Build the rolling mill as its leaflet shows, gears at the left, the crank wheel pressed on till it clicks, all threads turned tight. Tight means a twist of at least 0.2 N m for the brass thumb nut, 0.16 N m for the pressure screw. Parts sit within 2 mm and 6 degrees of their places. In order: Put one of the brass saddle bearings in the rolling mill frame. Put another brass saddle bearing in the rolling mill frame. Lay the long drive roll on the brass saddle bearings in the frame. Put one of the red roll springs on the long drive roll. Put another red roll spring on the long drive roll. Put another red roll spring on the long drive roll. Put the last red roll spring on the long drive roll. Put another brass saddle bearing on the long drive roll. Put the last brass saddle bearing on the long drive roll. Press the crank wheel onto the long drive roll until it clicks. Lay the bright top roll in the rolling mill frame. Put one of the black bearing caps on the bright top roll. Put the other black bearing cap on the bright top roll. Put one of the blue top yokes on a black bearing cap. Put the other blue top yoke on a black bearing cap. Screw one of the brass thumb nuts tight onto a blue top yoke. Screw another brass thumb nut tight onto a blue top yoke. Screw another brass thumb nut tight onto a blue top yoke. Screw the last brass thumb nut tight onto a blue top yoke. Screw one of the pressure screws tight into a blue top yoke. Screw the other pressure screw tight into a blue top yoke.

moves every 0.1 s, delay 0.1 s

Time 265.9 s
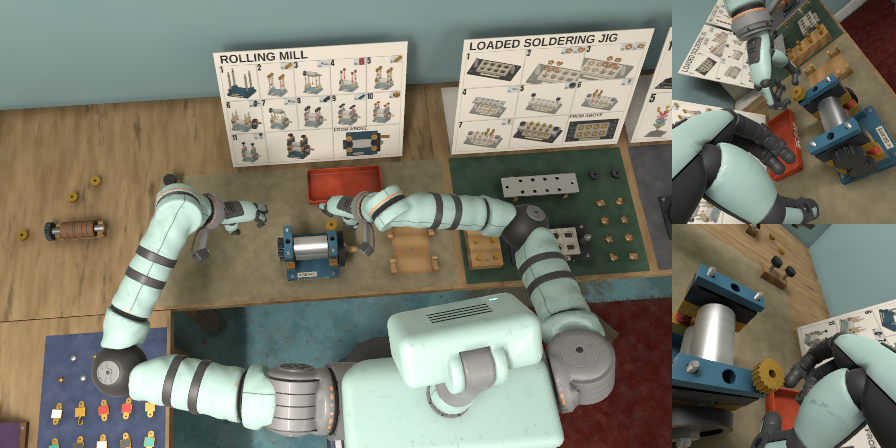C571 R501805356500600499414500551015t515520590i514559592m505537563e594779342 L456786345500600500409500458034t513484605i518437605m503437606e409759271

R487498483
R487498480
R484498481t505502500
R498499479t508504498i500501500
R517500482t505505497e516508500
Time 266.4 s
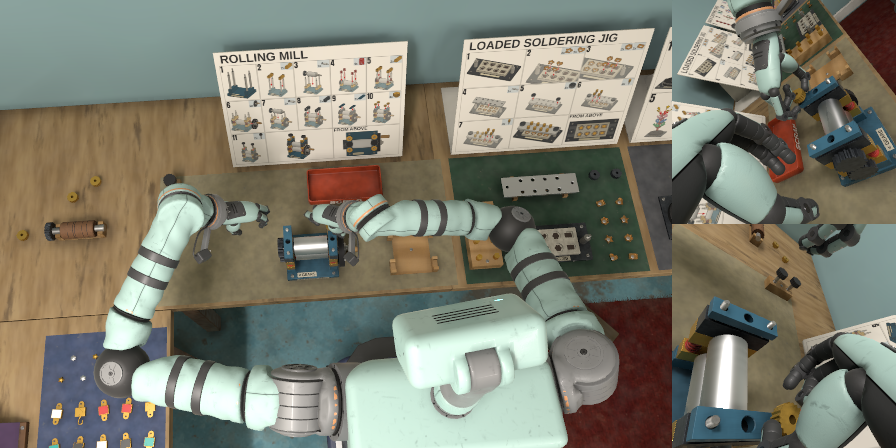C571 R494804349499600500414499551017t513518592i514558591m505537563e586778341 L456786344500600500409500458034t513484605i518437605m503437606e409759271

R520499498t501502499
R515498514t499500500
R517498517
R520500518i499496500
R502500518i500491499
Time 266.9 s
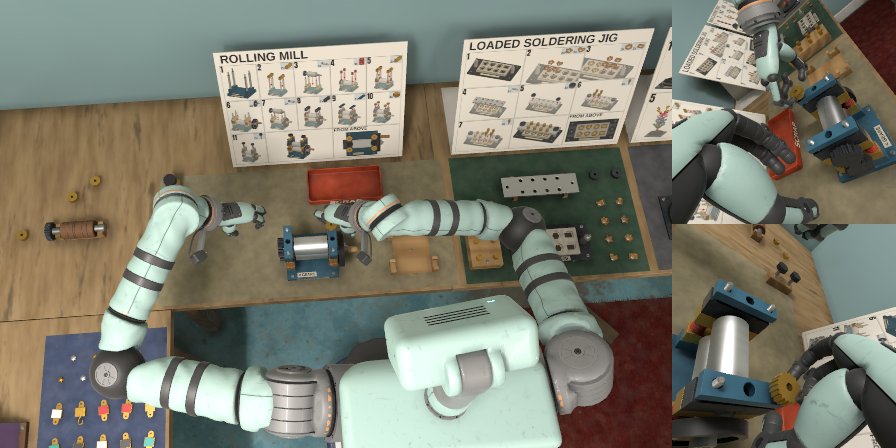C571 R502805351500600500414500551018t514520590i514566593m505537563e593780341 L455786344501600500409501458034t513484605i518437605m503437606e409759271

R481499516i500492498
R480498500i500498499
R487498484i500501500
R487498480
R485498480t506501500
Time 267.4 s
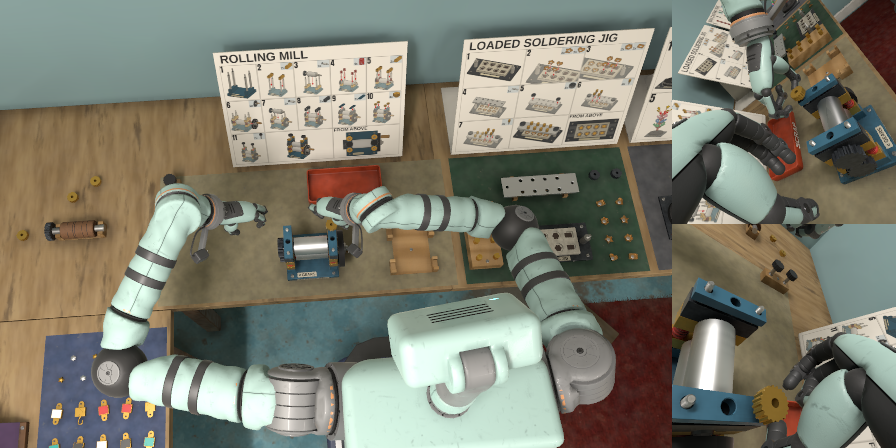C571 R496805353500600500414500551017t508518591i514558591m505537563e589779341 L455786345501600500409501458034t513484605i518437605m503437606e409759271

R498499477t509503499
R515500481t507505498
R519499498t502502499
R514498514t499500500
R517498517
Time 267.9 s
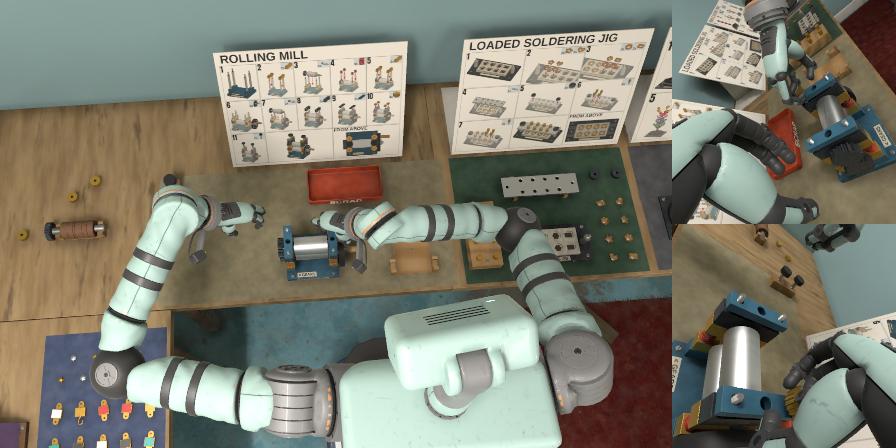C571 R499805347499600500414500551015t516521590i515559592m505537563e591780341 L454787344501600500409501458034t513484605i518437605m503437606e409759270

R522499516
R517499509i499491498
R508498501i500492498
Ri500498500
hold
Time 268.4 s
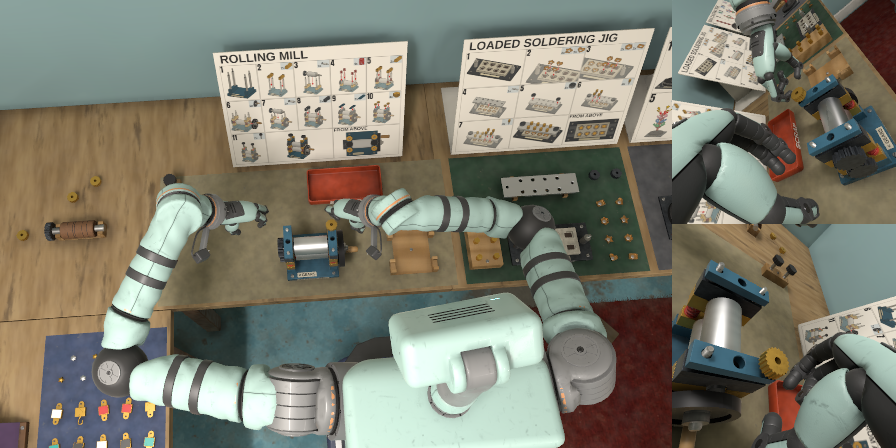C571 R505805353499600500414500551015t514520591i514558591m505537563e597780342 L456786345501600500409500458034t513484605i518437605m503437606e409759271

Ri500501500
hold
hold
R502499499
hold
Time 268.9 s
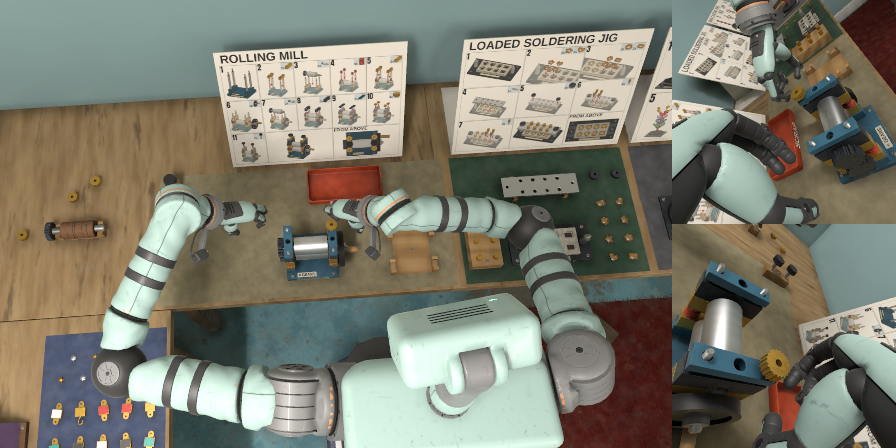C571 R505805353500600500414500551015t514520591i514559591m505537563e597780342 L455786345501600500409501458034t513484605i518437605m503437606e409759271

hold
hold
R486499509
R473499515
R478498501
R489498484
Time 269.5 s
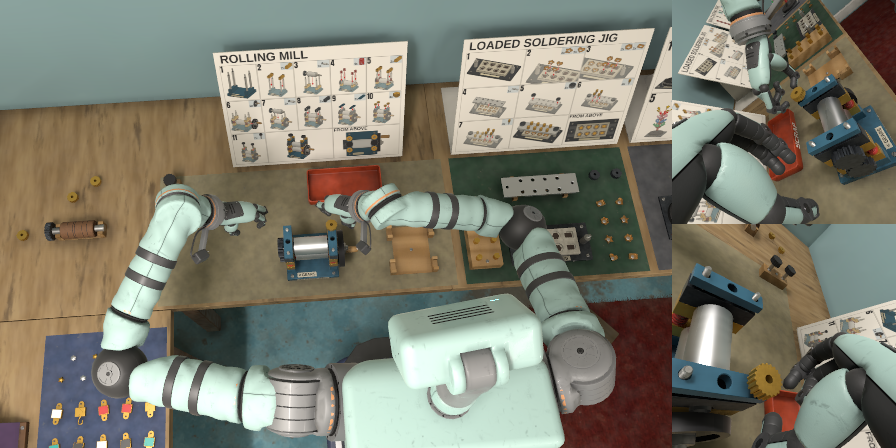C571 R499805356500600499414500551015t514520591i514559591m505537563e591779342 L455786344501600500409500458034t513484605i518437605m503437606e409759271

R488498479
R484498480
R498498477t509503498
R515499481t508505497e516508499
R518500498t502502499
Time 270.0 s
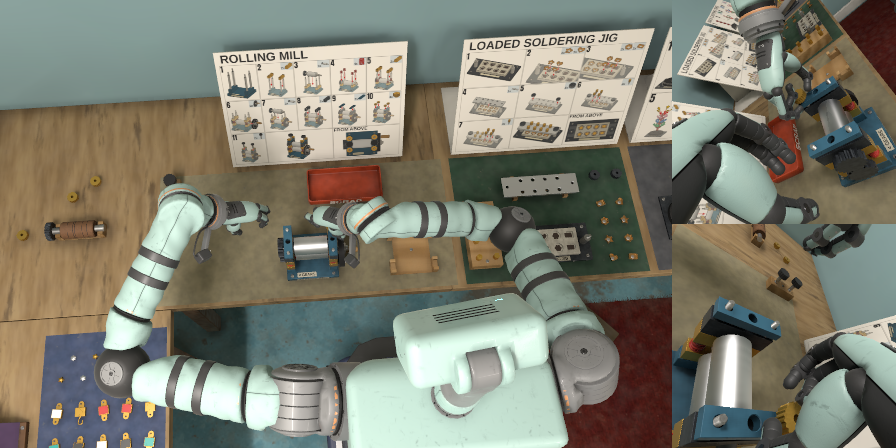C571 R495805348499600500414499551016t513519591i514559591m505537563e587779341 L456786344500600500409500458034t513484605i518437605m503437606e409759270

R514499515t499500500
R518499518
R520499517
R502499517i500492499
R481498515i500494499
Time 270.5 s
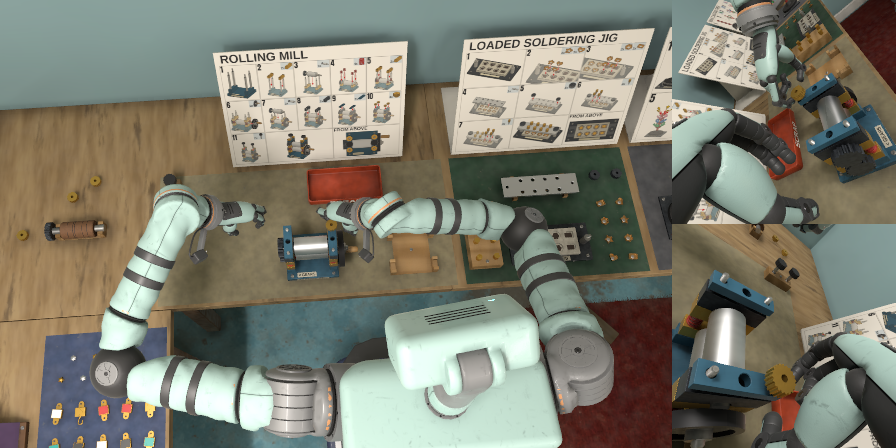C571 R503805353500600500414500551017t514520590i514563592m505537563e595781341 L455786345501600500409501458034t513484605i518437605m503437606e409759271

R479498500i500499500
R487498484
R487498480
R484498480t505502500
R498499478t509504499
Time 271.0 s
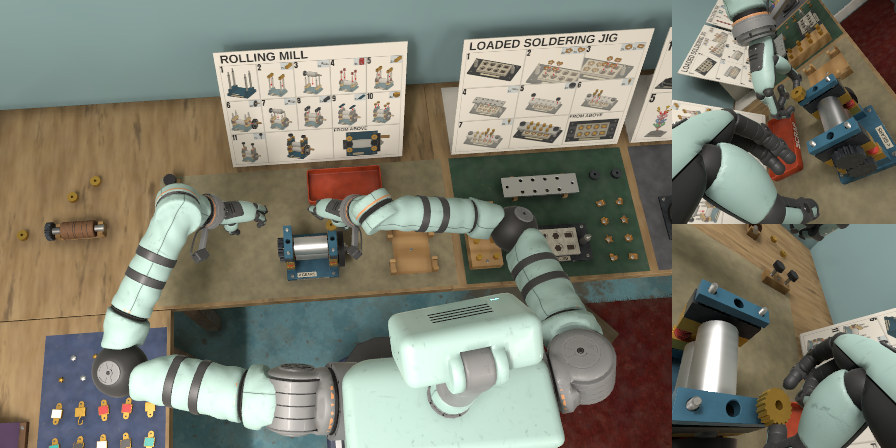C571 R496805353500600500414500551018t507517591i514558592m505537563e588779341 L456786345501600500409500458034t513484605i518437605m503437606e409759271

R516500481t506506498
R519499498t502502499
R514498514t499500500
R517499517
R520499517
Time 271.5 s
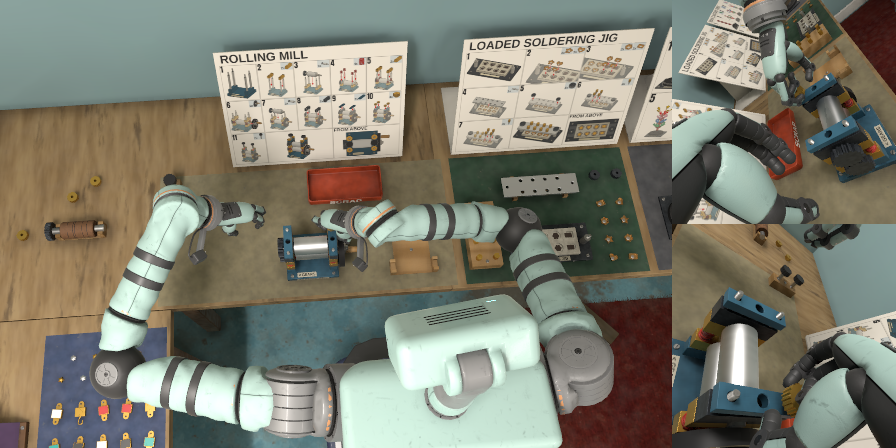C571 R499805348499600500414500551015t516521590i515561592m505537563e592780341 L455786344501600500409501458034t513484605i518437605m503437606e409759271

R502499518i500492498
R481498516i501493498
R480498500i500498500
R487499483i500501500
R487499480
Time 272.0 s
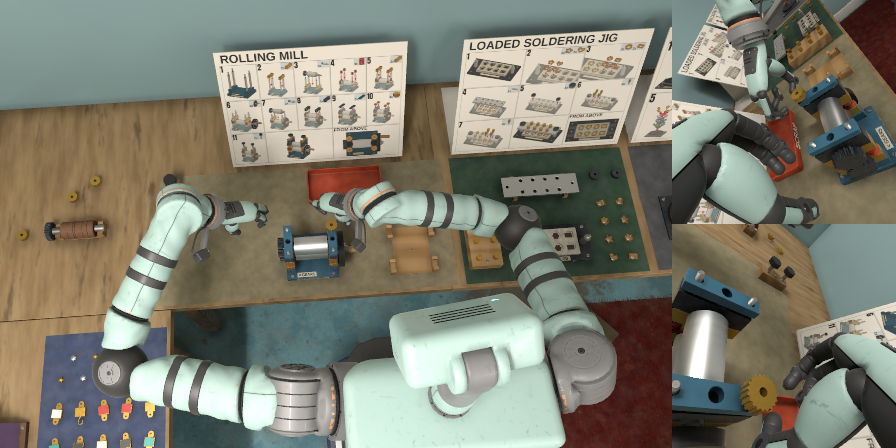C571 R497805356500600499414500551015t514520591i514557591m505537563e589779341 L455786345501600500409500458034t513484605i518437605m503437606e409759271

R484498480i500501500
R498499477500500500500t509504498
R515500479t507505496
R517499488t502502499e515507500
R510498496t499500500
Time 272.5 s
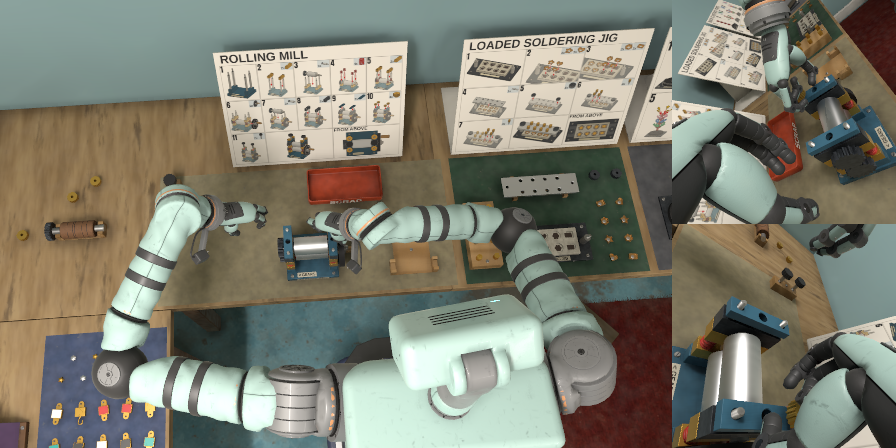C571 R497805346500600500414500551015t515520590i514559591m505537563e589780341 L455786344501600500409501458034t513484605i518437605m503437606e409759270

hold
hold
hold
hold
R500499498
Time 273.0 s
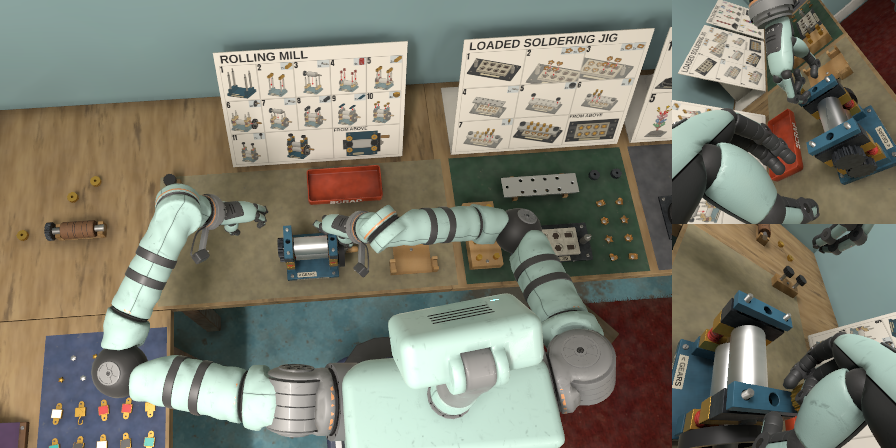C571 R499805345500600500414500551015t514520590i514559591m505537563e591781341 L455786344501600500409501458034t513484605i518437605m503437606e409759271

hold
R501498499
hold
hold
hold
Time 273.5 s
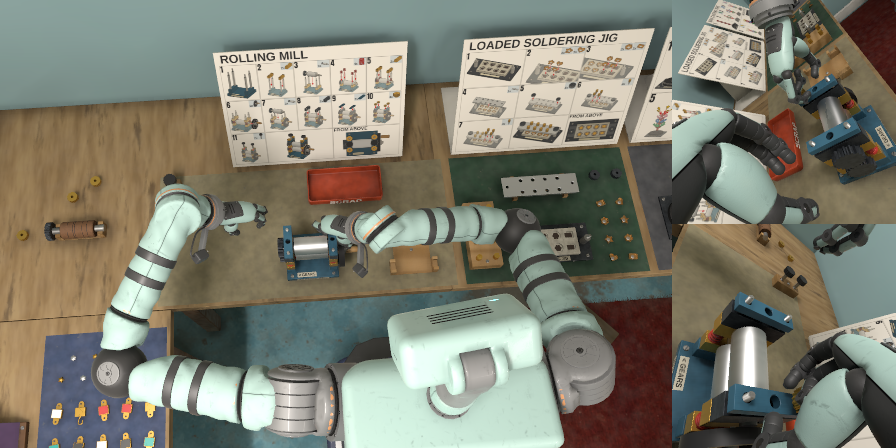C571 R499805345500600500414500551015t514520590i514559591m505537563e591781341 L455786344501600500409501458034t513484605i518437605m503437606e409759271

R503498509
R506498519
R513499519
R520499521
R505500521i499493498
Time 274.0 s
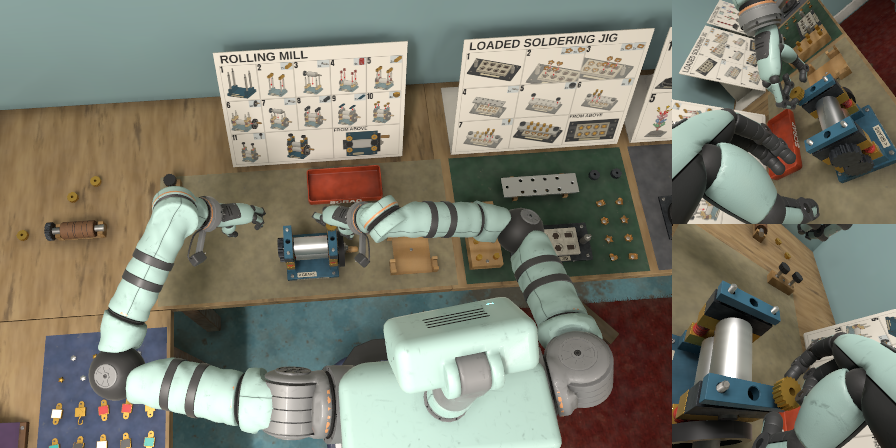C571 R501805351500600500414500550018t514520590i515566593m505537563e593781341 L454786344501600500409501458034t513484605i518437605m503437606e409759271

R483499517i500492498
R480498499i500498500
R486498482
R486498479
R484498480t506502500
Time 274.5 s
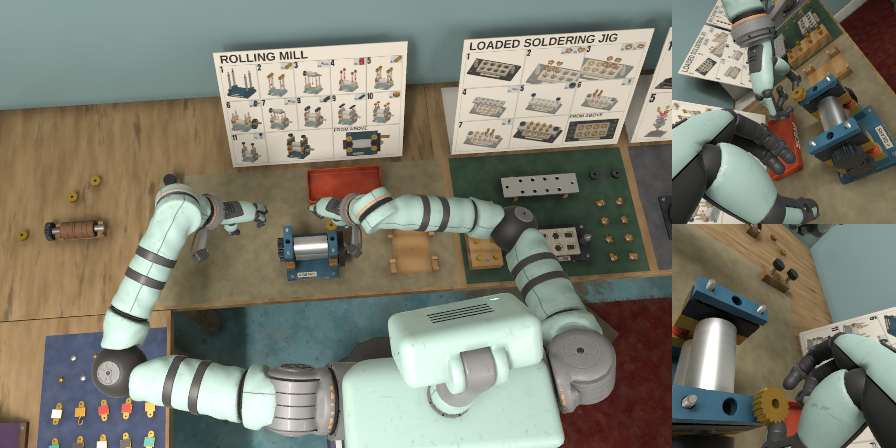C571 R496805353500600500414500551017t507518591i514558591m505537563e589779341 L455786345501600500409501458034t513484605i518437605m503437606e409759271

R498499478
R515500481t507506497
R519499498t502502499
R515498514t499500500
R517498518
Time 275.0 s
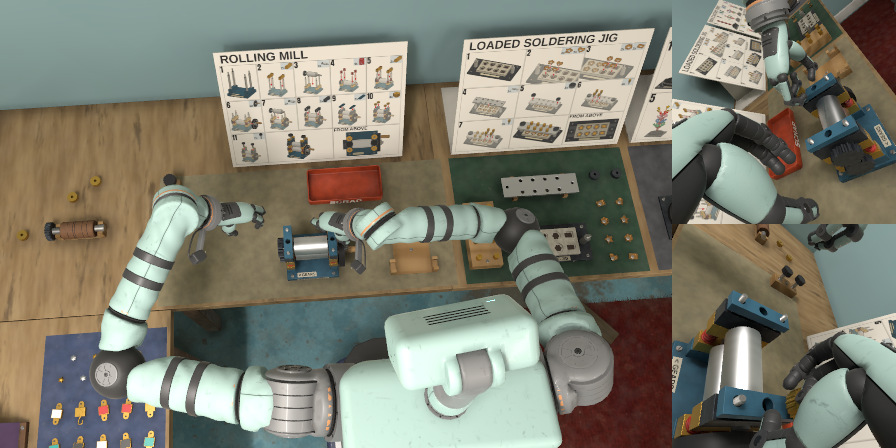C571 R499805347500600500414500551014t516521590i514559592m505537563e591781341 L454787344501600500409501458034t513484605i518437605m503437606e409759270

R519499518
R504500521i499493498
R483499517i500492498
R480498500i500498499
R487498483
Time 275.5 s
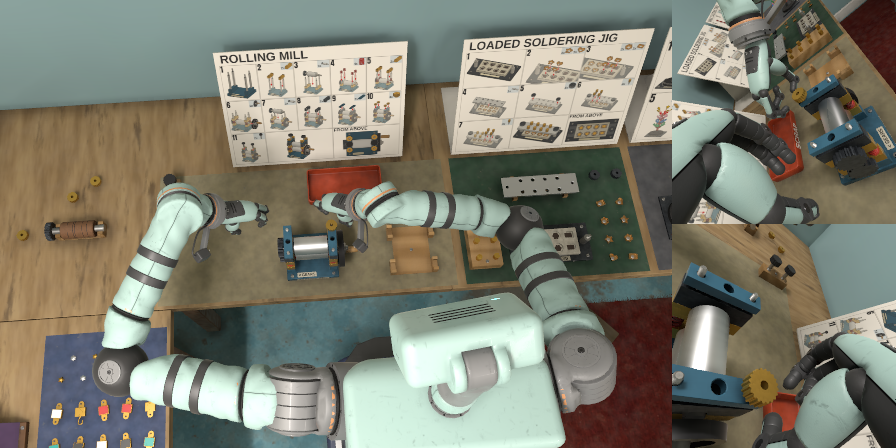C571 R498806357500600499414500551015t514520591i514558591m505537563e591779341 L456786345500600500409500458034t513484605i518437605m503437606e409759271

R486498479i500501500
R484498479t506501500
R499498474t513502500
R514498472t518503499
R515498492t512503498
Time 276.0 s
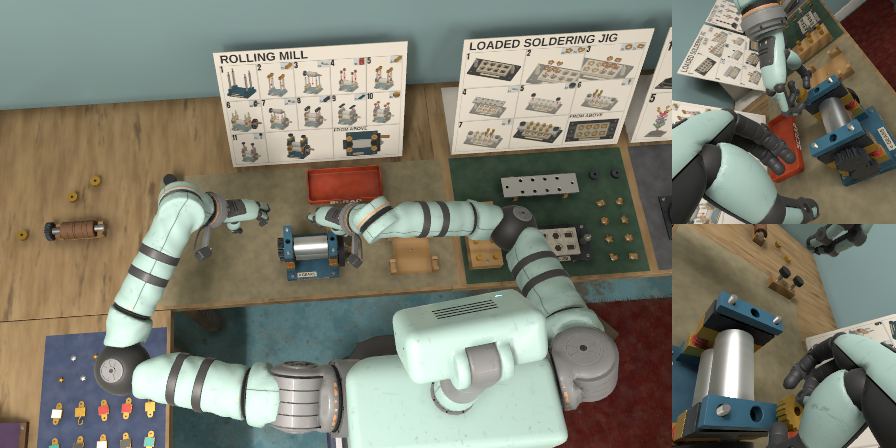C571 R497805347499600499414500551016t511519591i514559591m505537563e587780341 L456786345500600500409500458034t513484605i518437605m503437606e409759270

R511499513t502501499e510504500
R516500520t498500500
R520500521
R507500528
R505500504499500501500t499498500i495498500 B500500500
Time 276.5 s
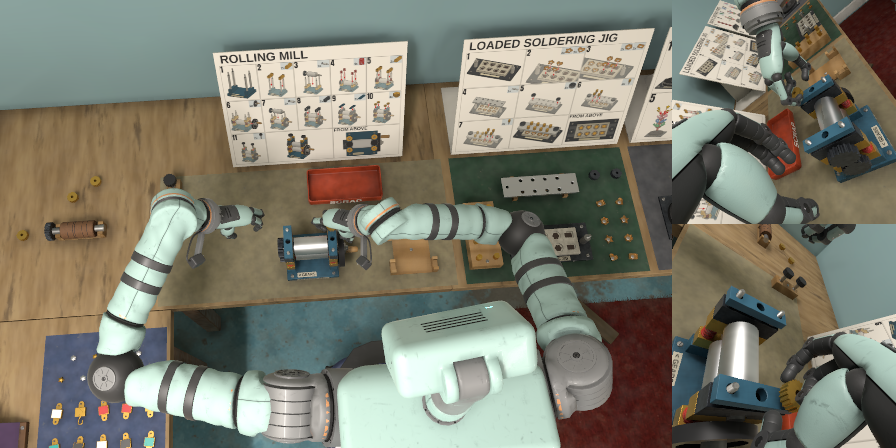C571 R500805349500600500413500549017t515521590i518564593m505537563e594781341 L454786342501600500409501458034t513484605i518437605m503437606e409759271

Ri497496499
R502499490500500500500
Ri501491498
R500498493i501489498
Rt500501500i500500499
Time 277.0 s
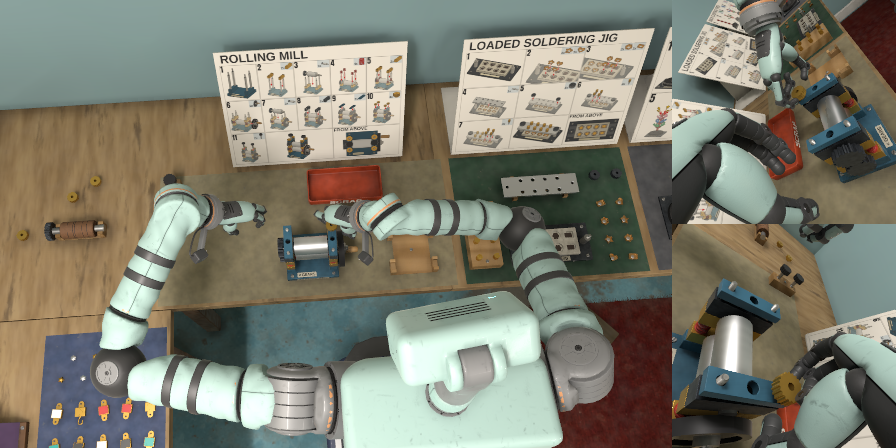C571 R500805350499600499413500549021t514519590i513567593m505537563e593781341 L455786344501600500409501458034t513484605i518437605m503437606e409759270

R498499499501501500500t500506499i500497499m500500498
R493499500502502499500t501512497i502490497m500500497
R493498500t502517494i503484495
Rt499492501i500499500m500500501
Rt499488502i499504501
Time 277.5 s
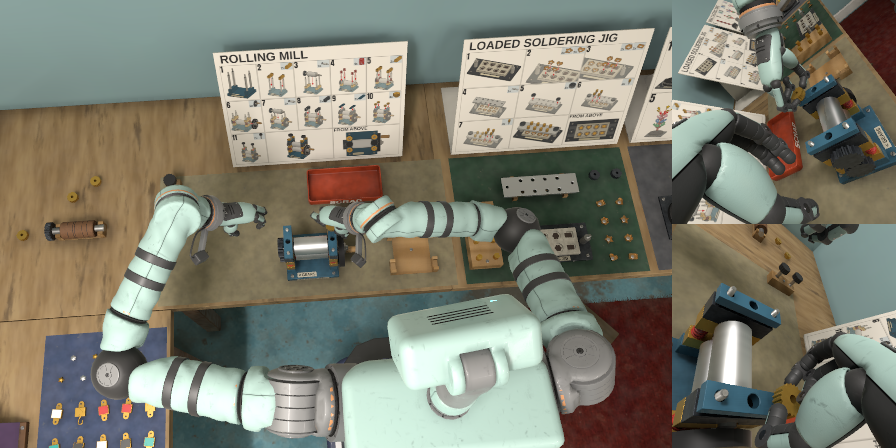C571 R498805350500600500414500551009t514526589i514560591m505537560e590780341 L455786344501600500409501458034t513484605i518437605m503437606e409759270

Rt499486502
Rt500493501m500500501
Rt500499500
hold
hold
R502499499
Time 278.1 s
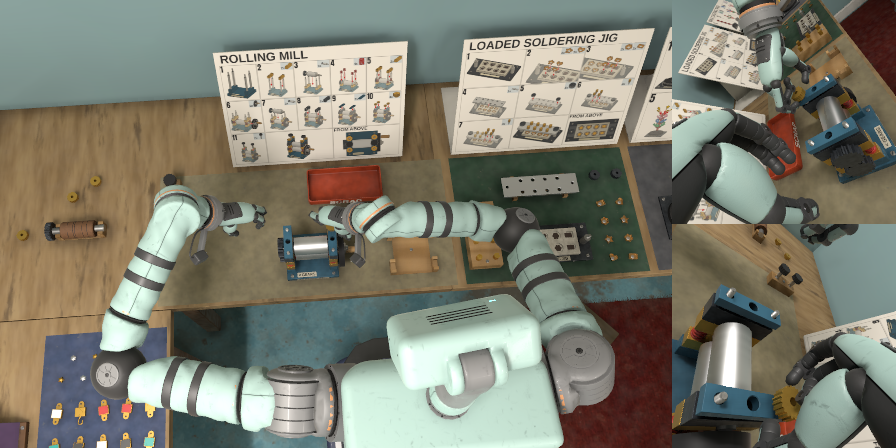C571 R498805350500600500414500550022t514516590i513564592m505537562e590780341 L455786344501600500409501458034t513484605i518437605m503437606e409759270

Ri500499500
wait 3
R501498500499500500500
R502498500496497502500
R502497500492495505500
R501498500489493506500
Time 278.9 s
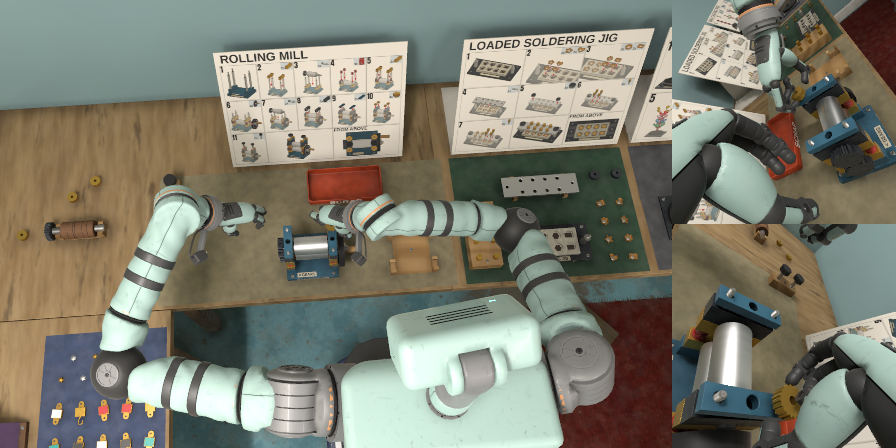C571 R498805350499600498413501549022t514516590i513563592m505537562e591781341 L455786344501600500409501458034t513484605i518437605m503437606e409759270

R501498501487491506500
R501498500487491506500
R501498500486491506500
R501498500486491506500
R501499500486491505500
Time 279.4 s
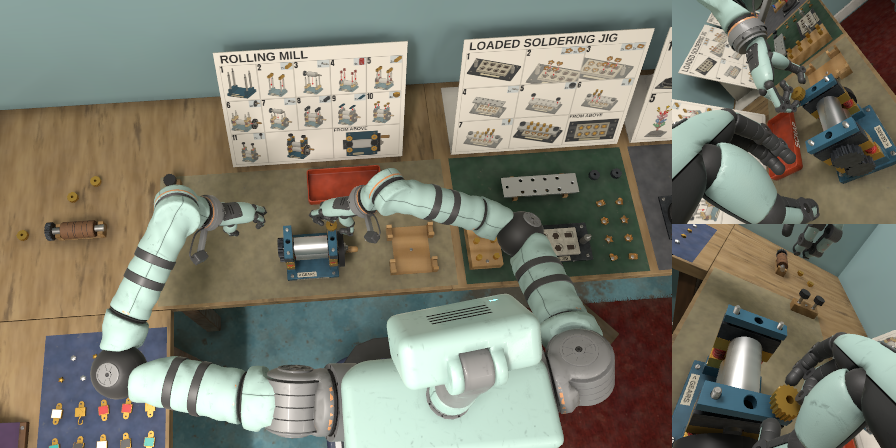C571 R498805350491596473406501534022t514516590i513563592m505537562e593784340 L455786344501600500409501458034t513484605i518437605m503437606e409759270

R501500499486491504500
R501499499486491504500
R501499499486492504500
R501499500487492503500
R501500499489493502500
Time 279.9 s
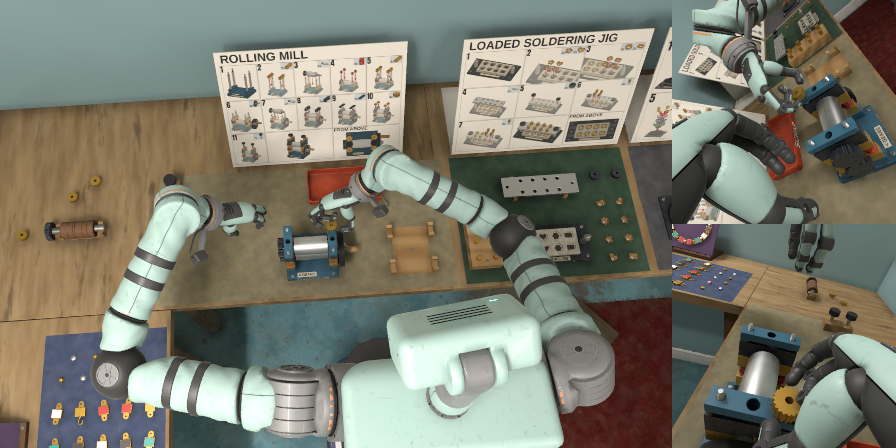C571 R498804349490584447402500518022t514516590i513563592m505537562e589785338 L455786344501600500409501458034t513484605i518437605m503437606e409759270

R501500499492496501500
Rm500500502
hold
R501500499500500500500
Rm500501503
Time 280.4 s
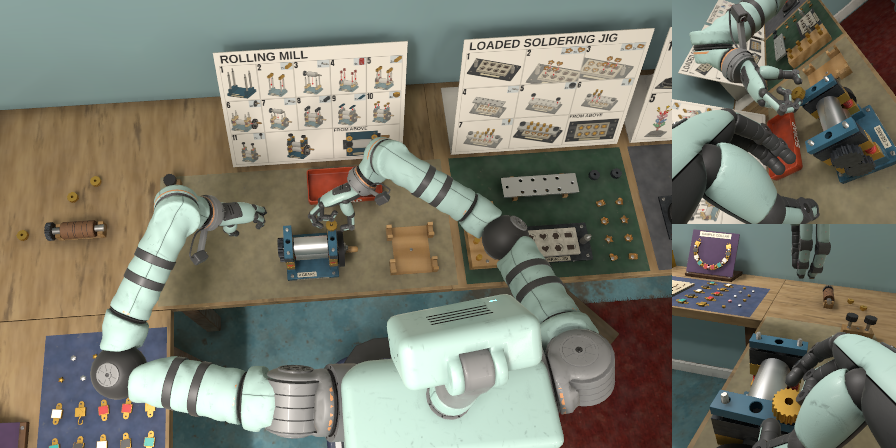C571 R498804349493577436401499511021t514516590i513563592m505536561e586784338 L455786344501600500409501458034t513484605i518437605m503437606e409759270

R501501499
R501502502500500499500
R500504504500499498500t500503500i500497500m500501502
Rt501505500i501495500m500500501
R501501500i501495500
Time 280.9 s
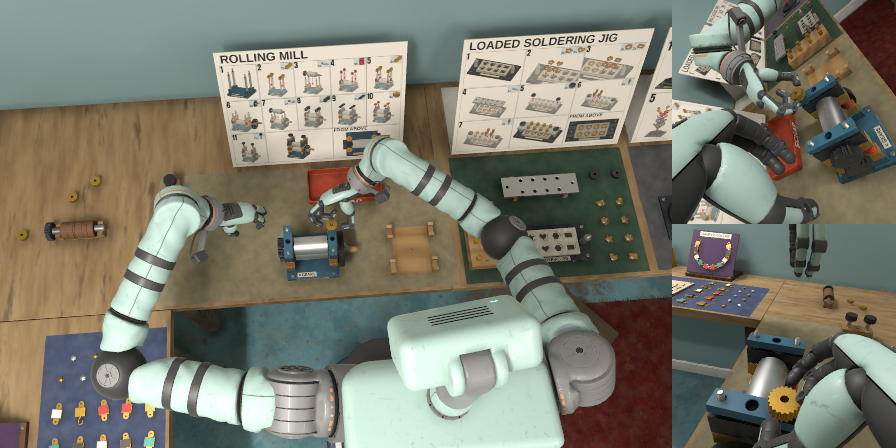C571 R498805350493576436400500510021t514516590i514562592m505536562e584784338 L455786344501600500409501458034t513484605i518437605m503437606e409759270

Ri501495500
Rt500502500i500495500
Rt500502500i500495500
Rt500502500i500500499
Rt500501500i500499499
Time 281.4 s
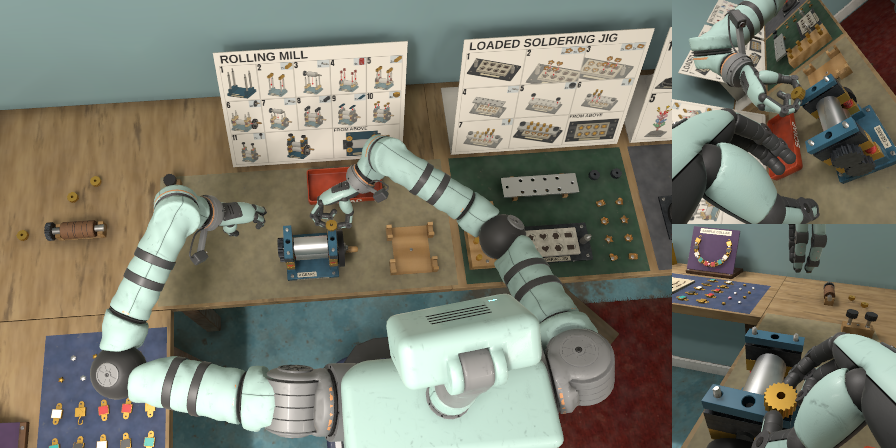C571 R498805350494576436400501510012t514521591i514556592m505536562e584783338 L455786344501600500409501458034t513484605i518437605m503437606e409759270

Rt501507497i502491496m500500499
Rt501516493i503483491m500500497
R501499499500502500500t503521489i505478486
R502498498500507500500t502521490i504479487m500500497
R502498498500513500500t502522489i504478486m500500497
R502499499500516500500t503520490i504479487
R502499499500517500500t504522489i505477485m500500497
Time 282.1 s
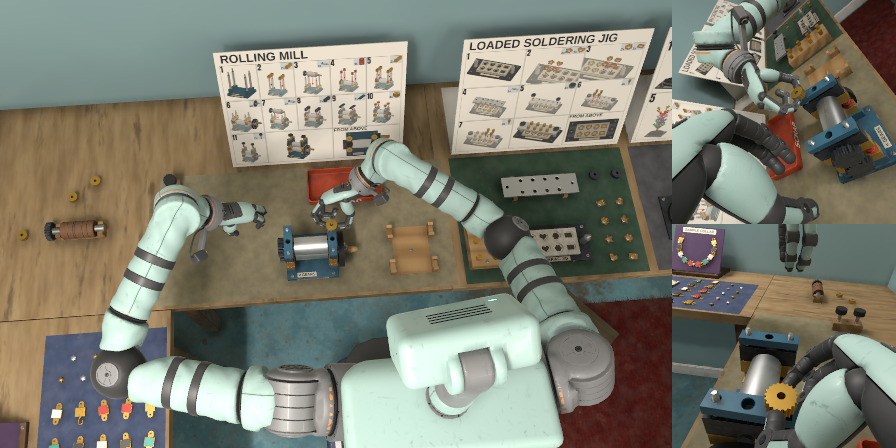C571 R498805350488577437402501520010t513523590i515555592m505536559e588786338 L455786344501600500409501458034t513484605i518437605m503437606e409759270

R501500499500517500500i505477484
R501500499500517500500m500500497
R501500499500517500500i505477483
R501500500501517501500
R501500500501518501500m500501498
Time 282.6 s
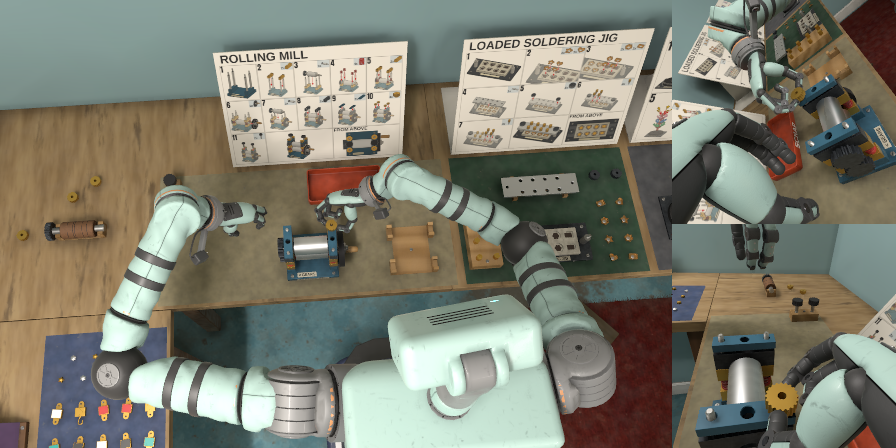C571 R498805350470577444413502549009t511524590i515555593m505536555e597790337 L455786344501600500409501458034t513484605i518437605m503437606e409759270

R501500499500518500500e508510494
R501500499500517500500
R500500499500516501500t507521490
R500500499500511501500
hold
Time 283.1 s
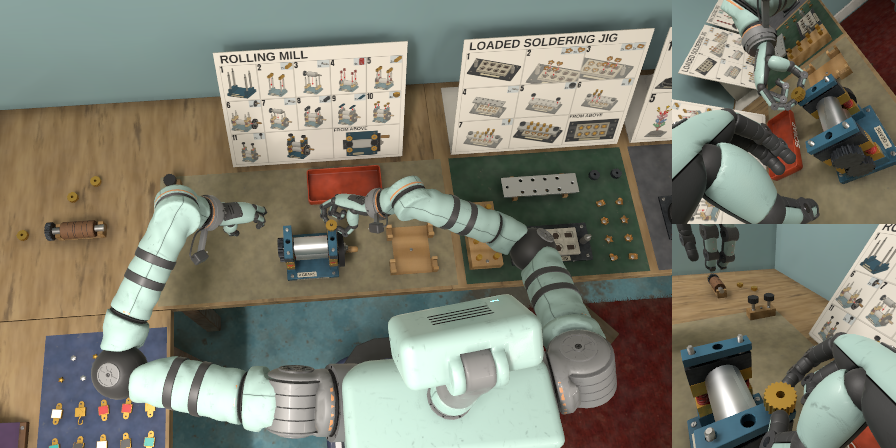C571 R498805351454577456432501573010t511524589i515555594m505537553e602794334 L455786344501600500409501458034t513484605i518437605m503437606e409759270

hold
R499499499501508500500
R499499499501515500500t508520492
R499500499500517501500
R499499499500516501500
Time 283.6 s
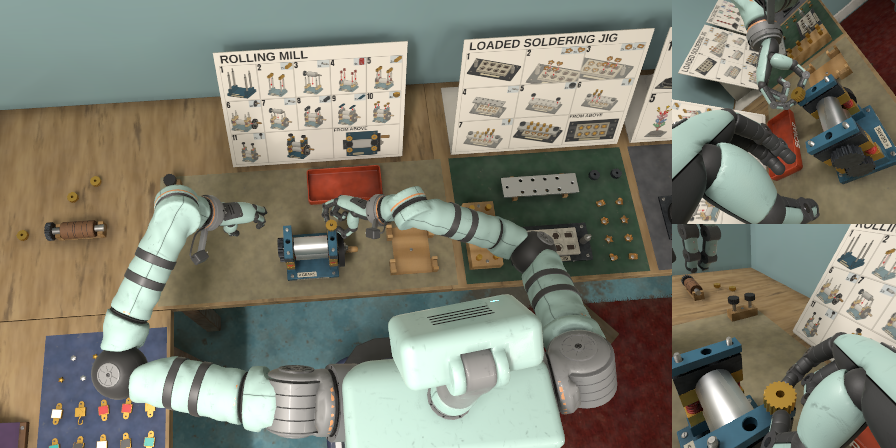C571 R498805351449577463442501582009t510524588i515555594m505537553e602796333 L455786344501600500409501458034t513484605i518437605m503437606e409759270

R500499500501511501500
R500499500
hold
R499499500500501500500t510521491i505477481
hold
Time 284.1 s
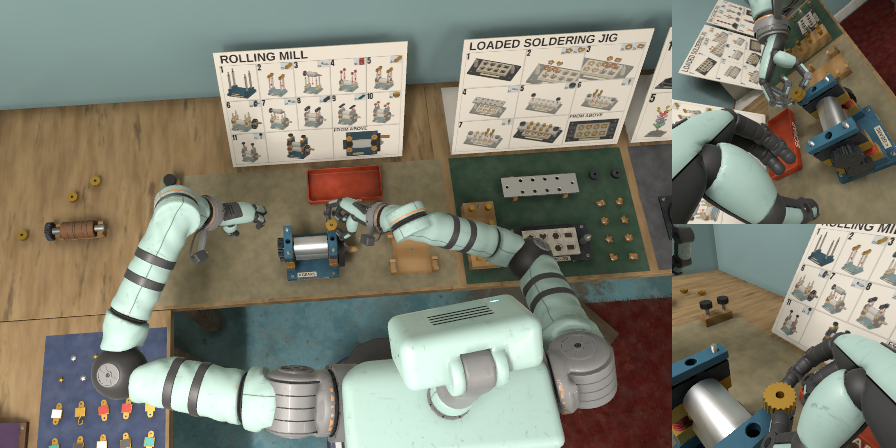C571 R497805351443577471455501589010t510524589i515555594m505537553e602799331 L455786344501600500409501458034t513484605i518437605m503437606e409759270

hold
Rt508516494i503481487
Rt503506499i501493497
R499499499t500499500i500501500
hold
Rt499497500i499502499
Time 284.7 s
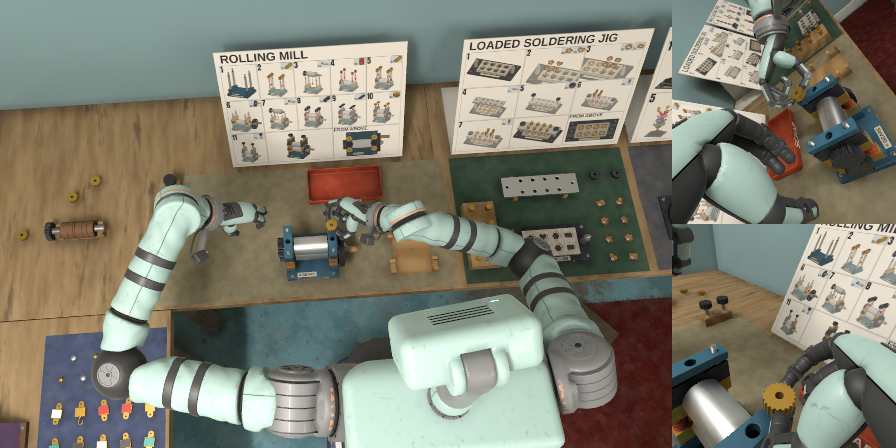C571 R497805351443577471455501589011t510523589i515556594m505537553e602799331 L455786344501600500409501458034t513484605i518437605m503437606e409759270

Rt500497500i500502499
Rt500494500i499507499m500500501
Rt502491501i499508499m500499505
Rt503494501i499505499m500499507
Rt503499501m500499506
